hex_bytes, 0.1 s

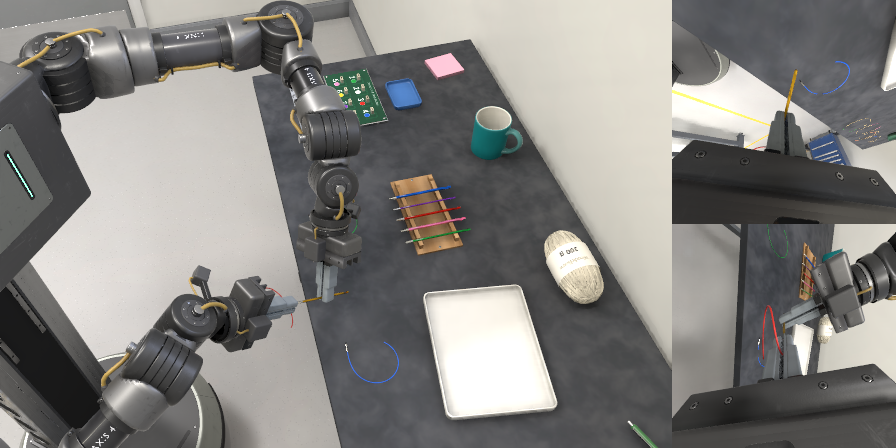R -107 930 569, 64 57 51, 41 -82 40, 2. L -47 978 622, -9 86 -51, 74 -28 -61, 2. Camera 1081, -2 78 62, 100 3 0

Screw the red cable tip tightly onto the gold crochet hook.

7FB8087F77F580AA96FFC800800800800800800FF2
